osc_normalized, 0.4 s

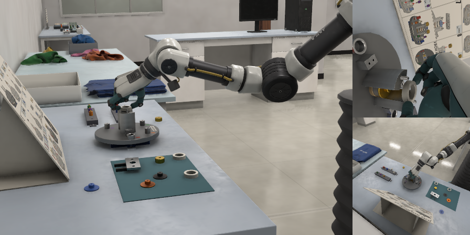R 581 -564 94, 11 -57 -81, 98 21 -1, 17, tips 17 24 107, 17 69 108, 6 44 67, -10 41 60, -22 40 54. Base. Camera 746 770 407, -23 -94 -25, -97 24 -2

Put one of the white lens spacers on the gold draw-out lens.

[-0.001, 0.002, -0.033, 0.012, 0.010, -0.001, 0.72, 0.000, 0.000, 0.000, 0.000, 0.000, 0.000, 0.000, 0.000, 0.000, 0.000, 0.000, 0.000, 0.000, 0.000, 0.000, 0.000, 0.000, 0.000]
